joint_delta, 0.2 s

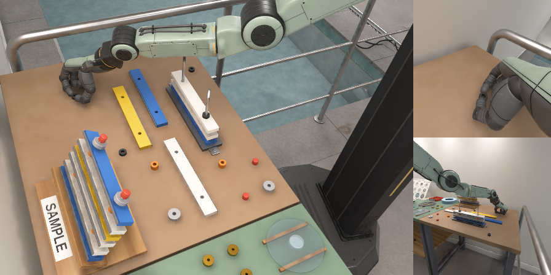R joints 13 46 35 -13 -40 54, 868 -185 -2, 30 23 -93, 60 -80 -1, 5, tips 23 37 128, 25 71 131, 8 52 80, -13 49 71. Torso joints 655. Base. Camera 733 692 812, -20 -63 -75, -98 20 9

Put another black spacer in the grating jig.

R500498496498506501495t500502500i501496498m500501498r500501498 T520
